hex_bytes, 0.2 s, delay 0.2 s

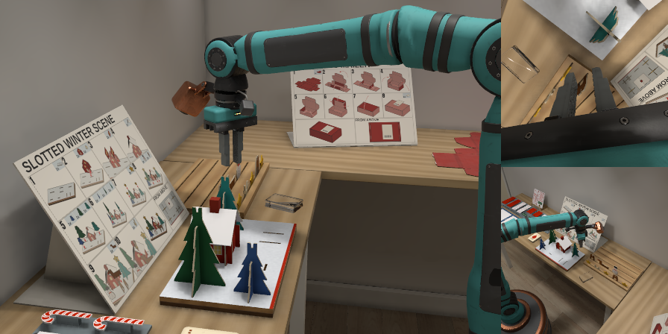R -43 387 1155, 0 100 -1, -78 0 -63, 22. Base. Camera 548, 0 33 94, 100 0 0

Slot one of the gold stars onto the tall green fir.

78B79E8917F78059D1CDB800800800
